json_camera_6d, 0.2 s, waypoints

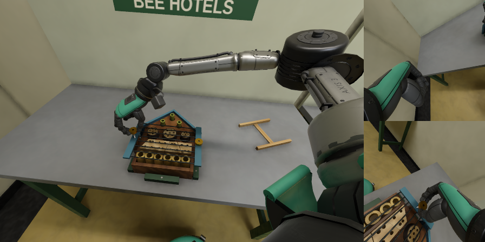R -167 30 498, -5 71 70, -97 14 -21, 19, tips 15 29 124, 23 62 125, 6 65 125, -10 43 56, -22 42 51. L -481 100 207, -5 72 69, 32 67 -67, 0, tips 22 -44 80, 17 -48 125, 6 -43 74, -10 -41 66, -22 -39 60. Base. Head -28 39. Camera 510, 5 -72 -69
{"right": {"position": [-0.167, 0.030, 0.498], "rotation": [0.249, 0.687, -0.682, -0.967, 0.143, -0.209], "gripper": 0.019, "thumb": [0.015, 0.029, 0.124], "index": [0.023, 0.062, 0.125], "middle": [0.006, 0.065, 0.125], "ring": [-0.010, 0.043, 0.056], "little": [-0.022, 0.042, 0.051]}, "left": {"position": [-0.481, 0.100, 0.207], "rotation": [0.946, -0.188, 0.264, 0.320, 0.666, -0.673], "gripper": 0.000, "thumb": [0.022, -0.044, 0.080], "index": [0.017, -0.048, 0.125], "middle": [0.006, -0.043, 0.074], "ring": [-0.010, -0.041, 0.066], "little": [-0.022, -0.039, 0.060]}, "base": [0.000, 0.000, 0.000], "head": [-0.494, 0.684]}

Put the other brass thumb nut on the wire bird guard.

{"right": {"position": [-0.168, 0.035, 0.501], "rotation": [0.248, 0.688, -0.682, -0.967, 0.138, -0.212], "gripper": 0.005, "thumb": [0.016, 0.040, 0.121], "index": [0.023, 0.058, 0.124], "middle": [0.006, 0.059, 0.123], "ring": [-0.010, 0.043, 0.055], "little": [-0.022, 0.042, 0.051]}, "left": {"position": [-0.480, 0.100, 0.207], "rotation": [0.946, -0.188, 0.264, 0.321, 0.667, -0.673], "gripper": 0.000, "thumb": [0.022, -0.045, 0.080], "index": [0.017, -0.048, 0.125], "middle": [0.006, -0.044, 0.075], "ring": [-0.010, -0.041, 0.067], "little": [-0.022, -0.039, 0.060]}, "base": [0.000, 0.000, 0.000], "head": [-0.493, 0.683]}
